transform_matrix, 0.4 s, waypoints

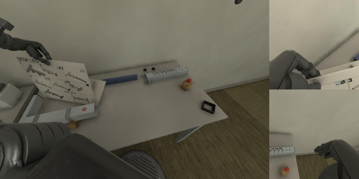R 568 -52 531, 0 0 -100, 100 0 0, 96, tips 15 -12 123, 21 106 124, 4 106 125, -13 107 122, -28 104 102. L 267 634 293, 7 -24 -97, -89 -44 5, 0, tips 14 -40 124, 25 -50 125, 6 -54 125, -10 -43 56, -22 -41 51. Base. Head 27 47. Camera 83 39 572, 57 30 -76, 45 -89 -2
right matrix: -0.001 1.000 0.000 0.568 1.000 0.001 -0.001 -0.052 -0.001 0.000 -1.000 0.531; gripper: 0.096; thumb: 0.015 -0.012 0.123; index: 0.021 0.106 0.124; middle: 0.004 0.106 0.125; ring: -0.013 0.107 0.122; little: -0.028 0.104 0.102
left matrix: 0.442 -0.895 0.067 0.267 -0.862 -0.444 -0.244 0.634 0.248 0.050 -0.968 0.293; gripper: 0.000; thumb: 0.014 -0.040 0.124; index: 0.025 -0.050 0.125; middle: 0.006 -0.054 0.125; ring: -0.010 -0.043 0.056; little: -0.022 -0.041 0.051
base: 0.000 0.000 0.000
head: 0.463 0.826

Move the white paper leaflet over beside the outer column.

right matrix: 0.000 1.000 -0.002 0.569 1.000 0.000 -0.001 -0.052 -0.001 -0.002 -1.000 0.531
left matrix: 0.472 -0.880 -0.061 0.302 -0.854 -0.439 -0.279 0.644 0.219 0.184 -0.958 0.273; thumb: 0.019 -0.064 0.113; index: 0.020 -0.038 0.120; middle: 0.006 -0.044 0.120; little: -0.021 -0.040 0.051
head: 0.461 0.824
